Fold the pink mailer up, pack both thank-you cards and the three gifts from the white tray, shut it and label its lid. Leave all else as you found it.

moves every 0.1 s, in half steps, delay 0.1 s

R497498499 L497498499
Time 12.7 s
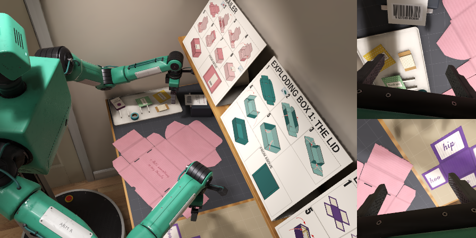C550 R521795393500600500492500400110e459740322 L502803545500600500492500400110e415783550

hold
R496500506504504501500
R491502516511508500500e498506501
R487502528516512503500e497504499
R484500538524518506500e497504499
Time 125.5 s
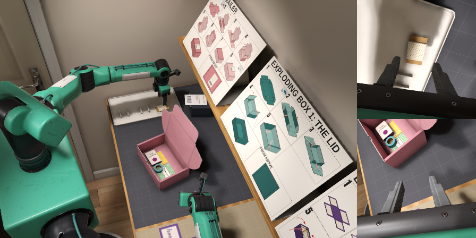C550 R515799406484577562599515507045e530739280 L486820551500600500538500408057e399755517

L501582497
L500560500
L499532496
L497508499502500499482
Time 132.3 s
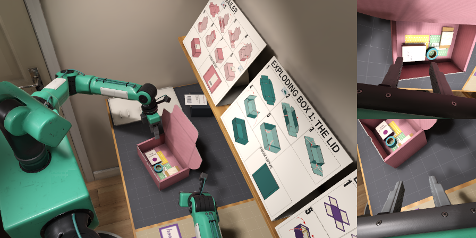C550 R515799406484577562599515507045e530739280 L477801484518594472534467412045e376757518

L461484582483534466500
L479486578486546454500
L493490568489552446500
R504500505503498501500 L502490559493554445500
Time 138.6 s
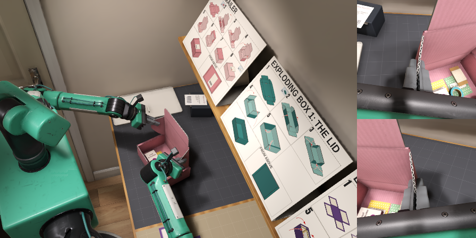C550 R511796444563552558568499427002e511784330 L484796491582554516518503402002e348781494

R480516497514538485500e449538548 L498506482500454489500
R473522489521524469500e459532517 L495508480499456485500
R471528483522510460500e474524492 L488512479503466478500
R472532480518500462500e484516485 L479516478510482469500
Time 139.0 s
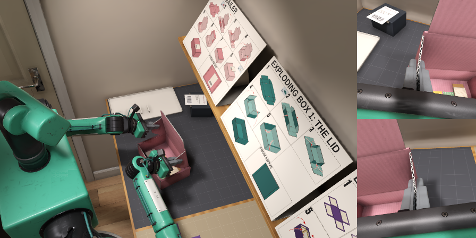C550 R506798444582533547549502413002e502791335 L483797488578543544549501413002e350800467

R477534483513494464500e493510481 L474520482517496464500
R479534484511492466500e496508482 L475522483518504468500
R485526486506494476500 L478522487519506470500
L480522486520508472500
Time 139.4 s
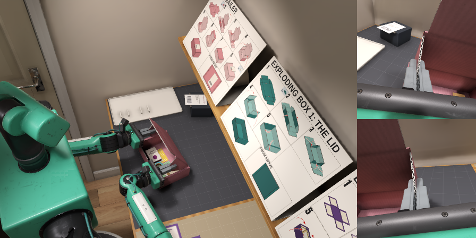C550 R502803441585502553553500415002e501792331 L478801485584516551552500414002e339804441

R498510494 L485516488516508479500
L492508490
L498500494504502494500
hold
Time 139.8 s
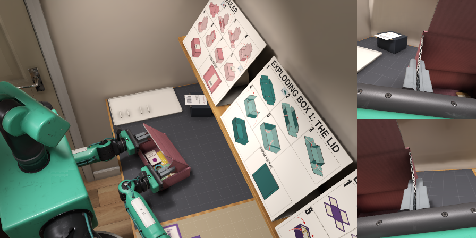C550 R501804440585500553553499415002e501792331 L475804483587504549549502413002e339804428

R500502500497500503516
hold
R503502501497498503500
R504500499
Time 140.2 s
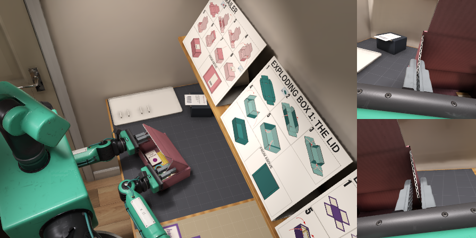C550 R501805440585501553553498415018e501792331 L475804483588503548548502412002e339805426

R503498497498498501500
R485498488
R462496475
R447498464499500503500e487512488
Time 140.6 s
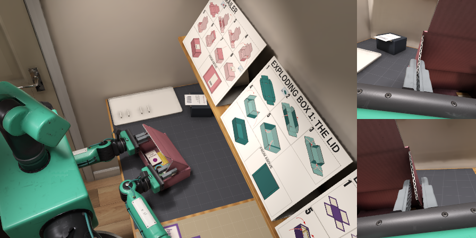C550 R500805439584502554555498416018e501793329 L476804483588503548548502412002e339805426

R445496460495500504500
R469494460479498514500
R499494462459498529503e517490471
R523490464448496538500e536474475
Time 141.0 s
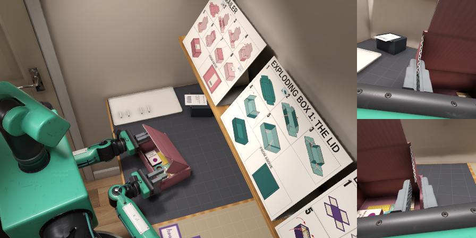C550 R492804431583514554556493417019e501794324 L475804483588502548548502412002e340805425

R531486468443492542506e543466485
R533478480443482537500e551456495
R530466496444470533509e559444504
R529454511449458529500e566430513
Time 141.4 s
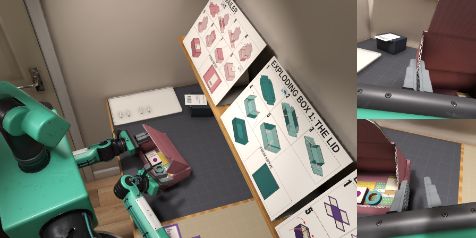C550 R499801426569555547567477429036e511785323 L476804483588503548548502412002e339805425

R528448520452452526508e568420518
R530446523455448522500
R528442524455446522509
R523442528456446524500
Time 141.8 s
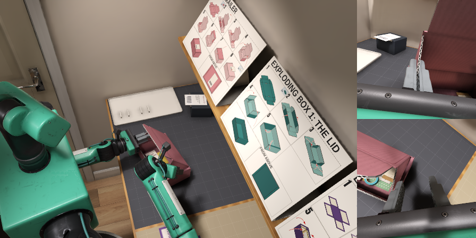C550 R505790430541581542590472467053e524768328 L476804483588503548548502412002e339805425

R517442534457444524506
R498450549466446523500
R476462570473450520504
R456476586480456516500
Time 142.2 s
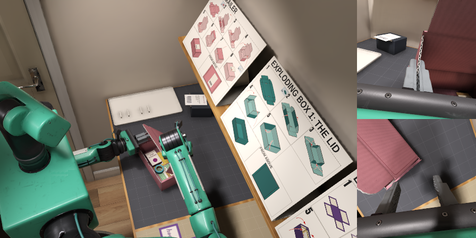C550 R507780439513595528598484510063e529754343 L476804483588503548548502412002e339805425

R446484592489462512504
R440492589495468510500
R440494589497470510503
R441496585497472510500
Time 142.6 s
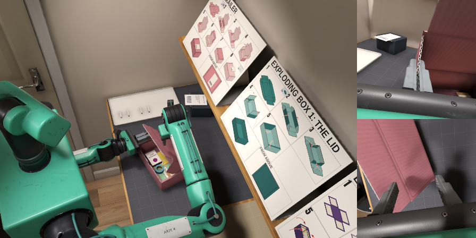C550 R496777459498598521593494537070e522749364 L475804483588502548548502412002e339805425

R440498576497474510500
R446508545498482507500
R456520507
R465532480502498499500
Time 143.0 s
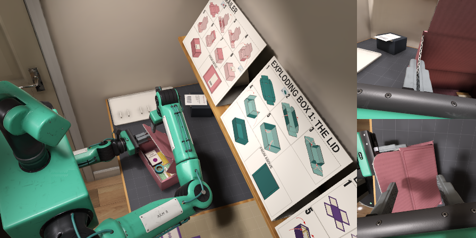C550 R485778472489598517586501552070e514749375 L475804483588502548548502412002e339805425

R470538477503500497500
R477546483506500492500
R483552489506500487500
R491554493509500484500
